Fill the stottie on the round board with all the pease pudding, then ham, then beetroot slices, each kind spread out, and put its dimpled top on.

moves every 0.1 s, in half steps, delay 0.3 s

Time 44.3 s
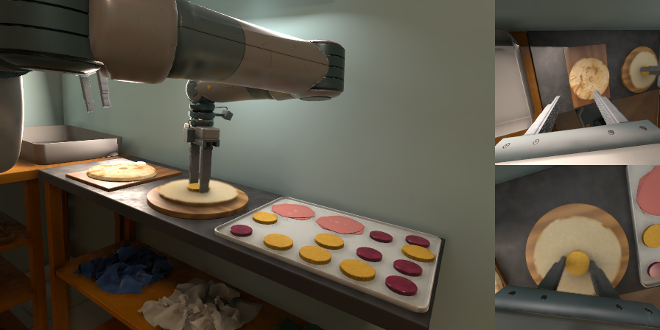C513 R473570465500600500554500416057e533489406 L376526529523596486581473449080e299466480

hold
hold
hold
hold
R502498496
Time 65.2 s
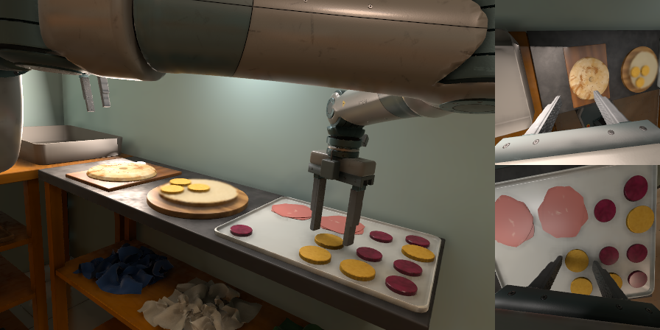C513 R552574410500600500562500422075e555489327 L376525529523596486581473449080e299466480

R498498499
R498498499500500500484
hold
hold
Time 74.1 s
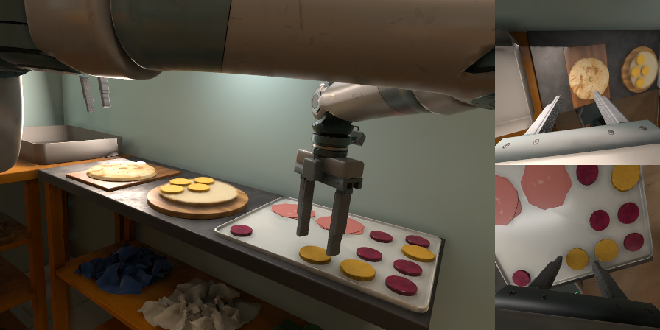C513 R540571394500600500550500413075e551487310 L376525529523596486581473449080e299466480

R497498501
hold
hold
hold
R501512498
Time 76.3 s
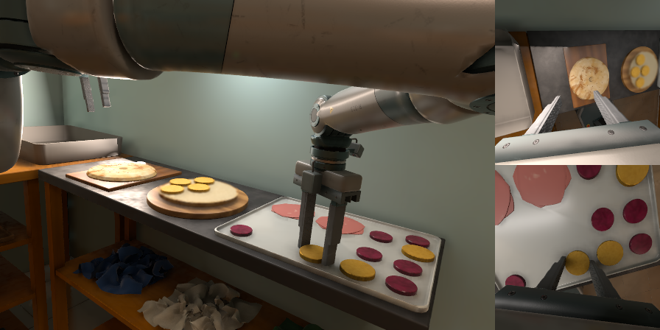C513 R540576394499600500550500413059e552488312 L376525529523596486581473449080e299466480

hold
hold
hold
R479494512500492500500
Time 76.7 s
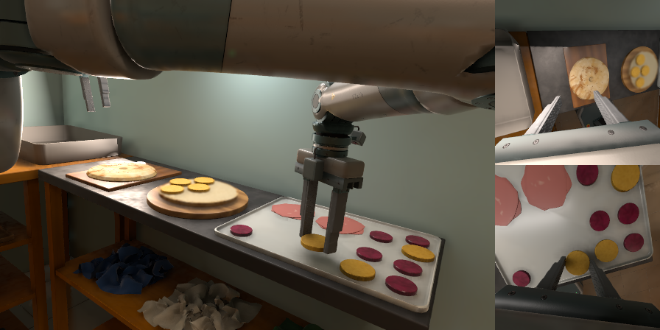C513 R541570394500600500550500413058e551487310 L376525529523596486581473449080e299466480

R457490528500482500500
R431486551500470500500
R416484564500462500500e521498595
R405482572500456500500e520494610
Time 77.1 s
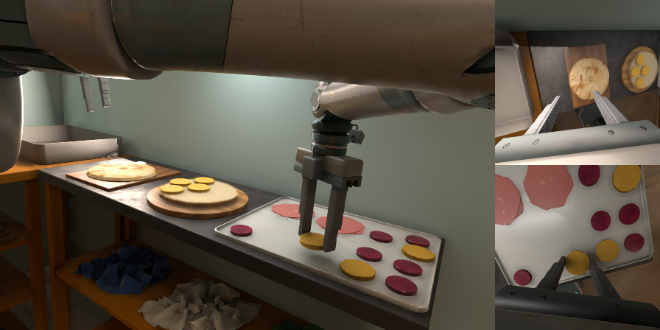C513 R539570395499600500552501415058e551487311 L376525529523596486581473449080e299466480

R402480573500456500500
R401480572500456500500
R401480572500456500500
R400480574500456500500
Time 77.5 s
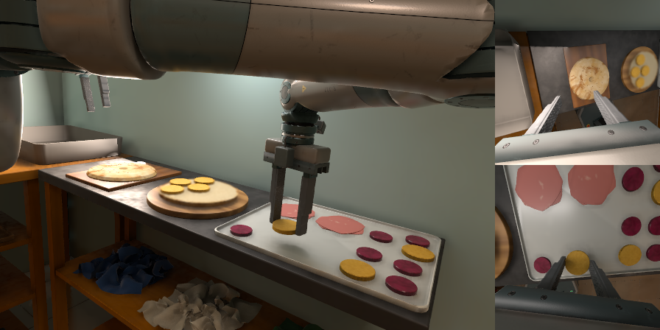C513 R525568406500600500570500428058e554487325 L376526529523596486581473449080e299466480

R400482574500456500500
R400484574502454501500e484492634
R402488573502454501500e474490632
R402490573502456501500e468492631
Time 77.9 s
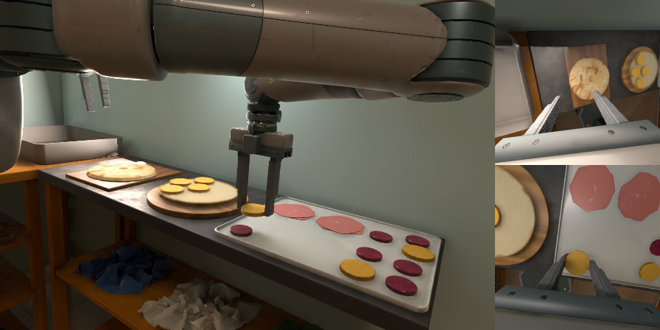C513 R508565419500600499586500449058e555487346 L376525529523596486581473449080e299466480

R402494573500456500500e460498632
R402496573500456500500e453498628
R403500571500456500500e450502622
R414508563502462501500e449506604
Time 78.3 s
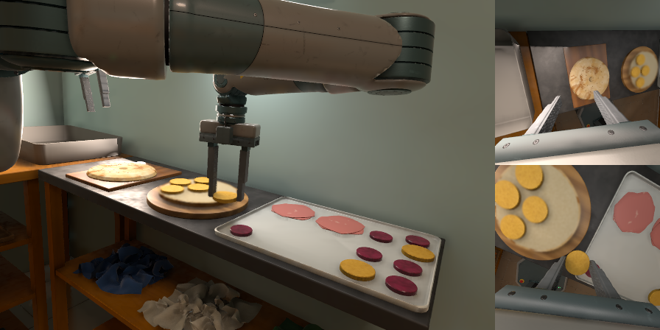C513 R491563432500600500597500474058e551485369 L376526529523596486581473449080e299466480

R429520550502468501500e455512583
R457534530502480501500
R480538515
R495528502
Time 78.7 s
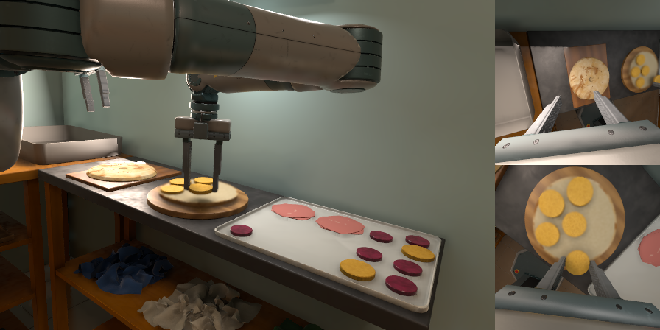C513 R476564444501600500600499499058e543485390 L376526529523596486581473449080e299466480

R501516498502500501507
hold
hold
hold
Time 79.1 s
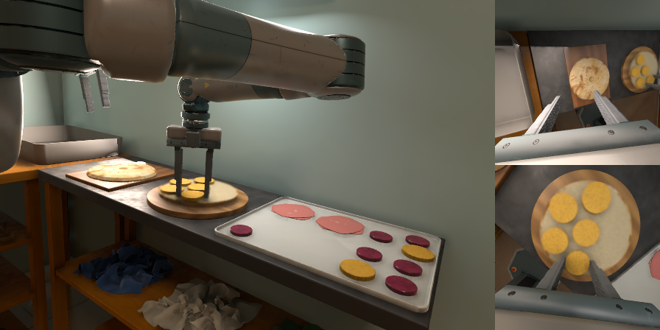C513 R471569447500600500600500505058e539488397 L376526529523596486581473449080e299466480

R499498497
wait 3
R501498498
hold
R502498496
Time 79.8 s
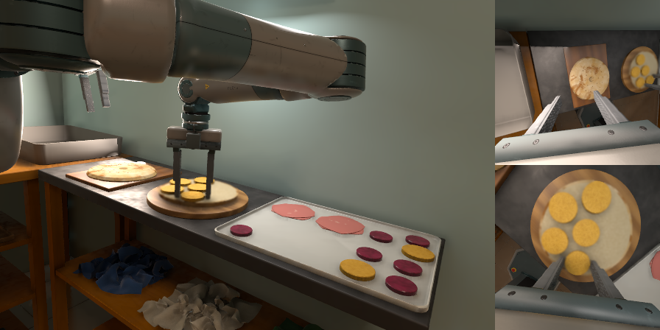C513 R472570447500600500600500505065e539489397 L376526529523596486581473449080e299466480

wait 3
R504474497
R512454490500504500500
R539452470500514500500
R569468445499528502504
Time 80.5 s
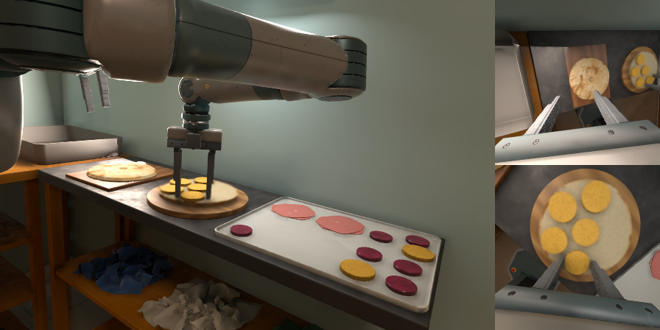C513 R472570446500600500600500505065e539489396 L376526529523596486581473449080e299466480

R593486427499538502500
R603494421500542500500e553494372
R604500419498542499500
R604502419498542499505
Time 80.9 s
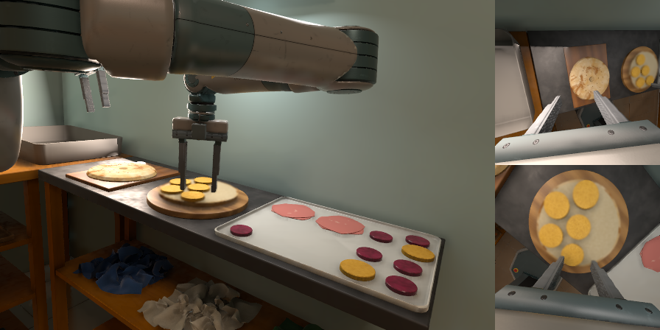C513 R477563443500600500600500498070e543485389 L375526529523596485581473449080e299466480

R602506418498542499500
R602508418498542499500
R604510419500542500500
R604510419500542500500
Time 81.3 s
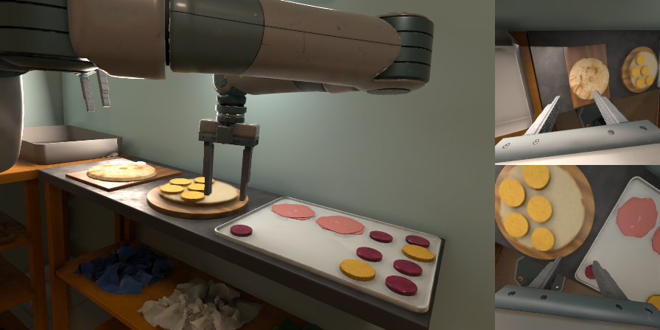C513 R495563429500600500596501473074e552485366 L376525529523596486581473449080e299466480

R604512419501542498500
R604512419499542497500
R604512419498542499500
R604512419498542499500
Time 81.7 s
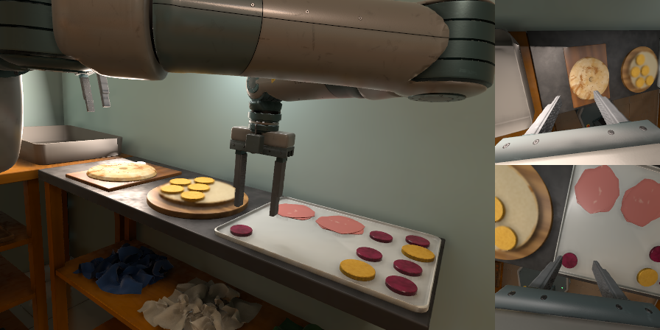C513 R511564417499600500588501453074e555487342 L376525529523596486581473449080e299466480

R602514418498542499500
R601512420499542497500
R600512422501540498500
R599510424501540498500
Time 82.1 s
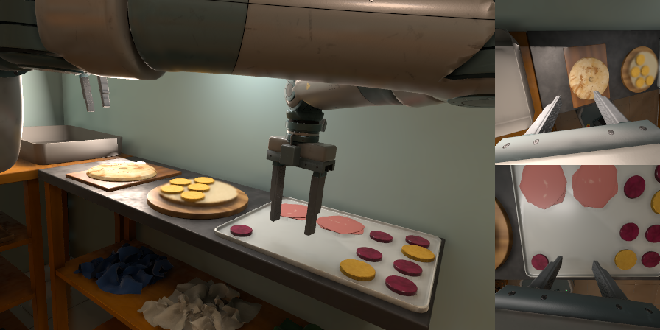C513 R531567402499600500571501430074e554487320 L376525529523596486581473449080e299466480

R584510432500534500500e480504441 Le505502503
R566506447498526499500
R537502469499516497500
hold
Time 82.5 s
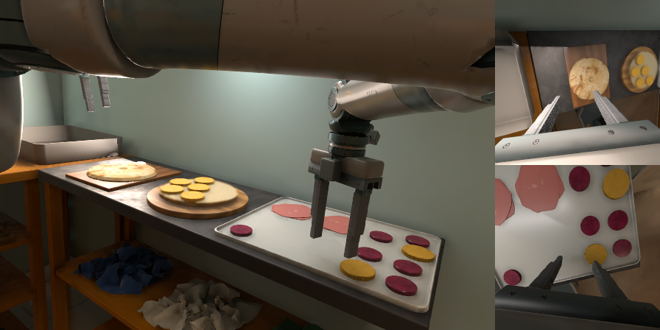C513 R549570388499600500552501415074e549487304 L376525529523596486581473449080e299466480

hold
R498498499500500500500
hold
hold
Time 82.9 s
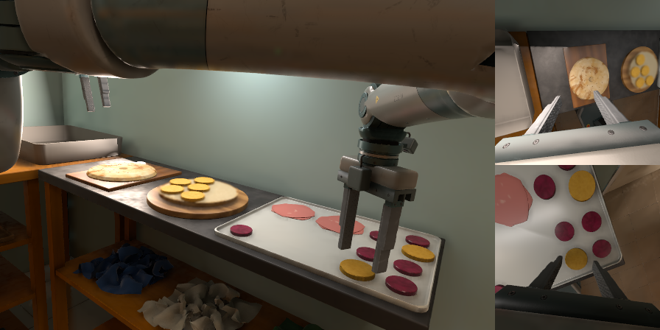C513 R558571382500600500541500409074e547487298 L376525529523596486581473449080e299466480

R496512503
R496526505
R496534505
R497532501
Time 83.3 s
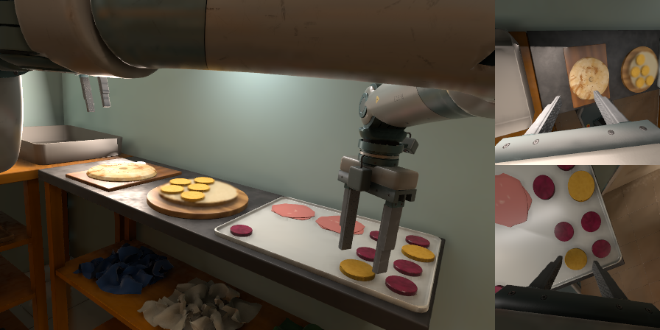C513 R558571382500600500541500409074e547487298 L376525529523596486581473449080e299466480

R498520499
hold
hold
hold
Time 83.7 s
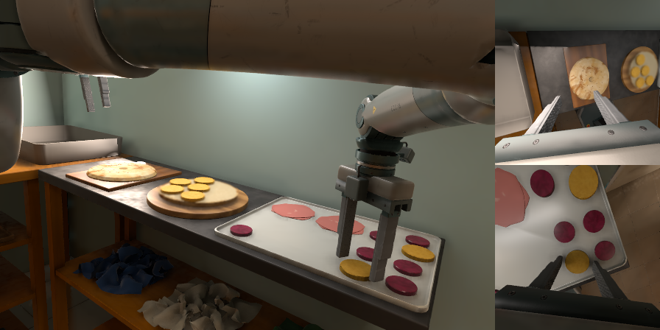C513 R557576382500600500541500409074e548487300 L376526529523596486581473449080e299466480

R498498499500500500484
hold
hold
hold
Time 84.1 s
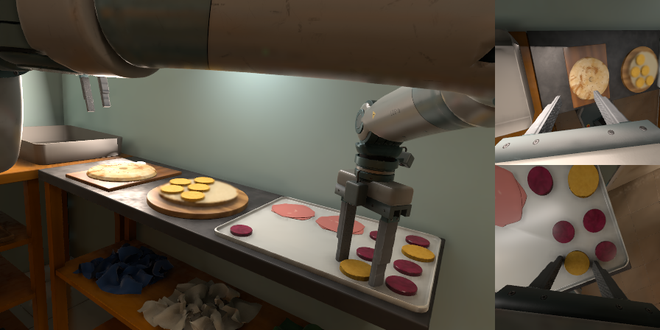C513 R557577382500600500541500409074e548488301 L376525529523596486581473449080e299466480

R498490499
R498476499
R498462499
R498458499
R498464499
